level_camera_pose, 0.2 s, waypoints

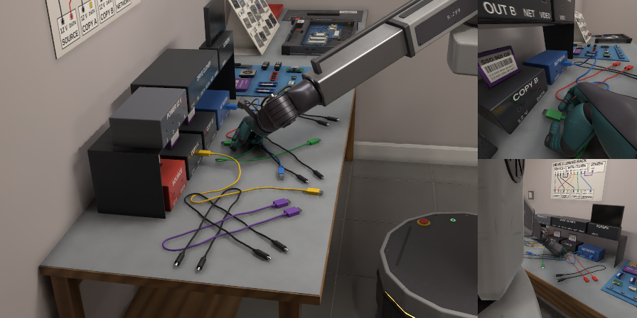R -53 773 1590, -65 76 3, 9 4 100, 9, tips 17 28 104, 18 68 105, 6 36 85, -9 30 76, -16 30 64. Base. Camera 777, -2 46 89, 100 4 0
R487693648435576503509504600009t500500500i500500500m500500500r500500500l500500500 B500500500

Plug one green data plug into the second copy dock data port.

R487694648434575502508504600009t500499500i500501500m500501502r500503505l497504512
